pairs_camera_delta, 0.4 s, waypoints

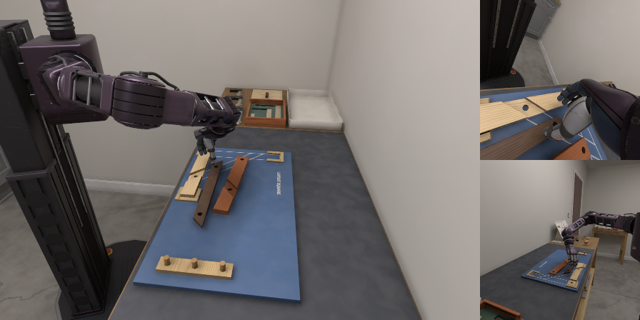R -100 -11 910, -1 85 52, -53 -44 72, 53, tips 12 7 105, 17 72 105, 4 72 105, -10 72 102, -23 74 92. Base. Camera 1406, 1 -85 -52

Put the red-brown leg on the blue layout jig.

position x=+20 y=+4 z=-11 rotation rx=-0.3 ry=+27.5 rz=+17.0 grip=+1 thumb thumb_x=+0 thumb_y=-1 thumb_z=+0 index index_x=+0 index_y=+0 index_z=+0 middle middle_x=+0 middle_y=+0 middle_z=+0 ring ring_x=+0 ring_y=+0 ring_z=+0 little little_x=+0 little_y=+1 little_z=+0 | base forward=+0 left=+0 turn_left=+0.0
